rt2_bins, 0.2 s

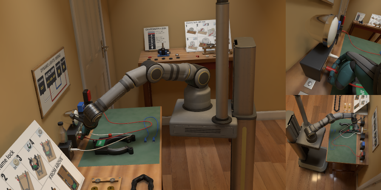R 571 282 37, 49 15 -86, 6 -99 -14, 0, tips 13 29 90, 16 46 92, 5 37 53. Base. Camera -68 1509 738, 24 -90 -35, -97 -23 -8

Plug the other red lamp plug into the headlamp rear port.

0 131 128 128 127 129 129 255 129 132 125 128 126 125 128 128 128 128 128 128
